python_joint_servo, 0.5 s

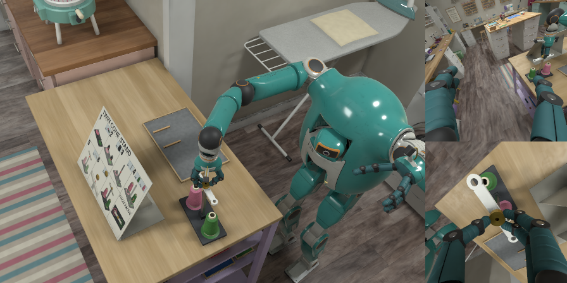R joints 98 31 -60 48 84 -102 75, 600 -112 1034, -2 0 -100, 79 -61 -1, 18, tips 0 -17 145, 12 19 146, -12 16 146. L joints 32 86 44 138 -89 87 -64, 355 297 1313, 90 -24 -38, -35 -89 -28, 126, tips 0 75 145, 12 -74 147, -12 -74 147. Torso joints 480. Base. Camera 1137 537 2207, -43 -51 -75, -81 58 7
right.servo_j([1.709, 0.534, -1.056, 0.844, 1.465, -1.778, 1.312])
right.gripper.move(0.018)
right.move_thumb(0.000, -0.017, 0.145)
right.move_index(0.012, 0.019, 0.146)
right.move_middle(-0.012, 0.016, 0.146)
left.servo_j([0.559, 1.506, 0.772, 2.401, -1.560, 1.511, -1.118])
left.gripper.move(0.126)
left.move_thumb(0.000, 0.075, 0.145)
left.move_index(0.012, -0.074, 0.147)
left.move_middle(-0.012, -0.074, 0.147)
torso.move(0.480)
base.move(0.000, 0.000, 0.000)

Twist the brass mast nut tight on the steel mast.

right.servo_j([1.713, 0.517, -1.048, 0.827, 1.447, -1.780, 2.427])
right.gripper.move(0.003)
right.move_thumb(0.000, -0.009, 0.142)
right.move_index(0.012, 0.012, 0.144)
right.move_middle(-0.012, 0.011, 0.144)
left.servo_j([0.560, 1.506, 0.774, 2.400, -1.560, 1.512, -1.119])
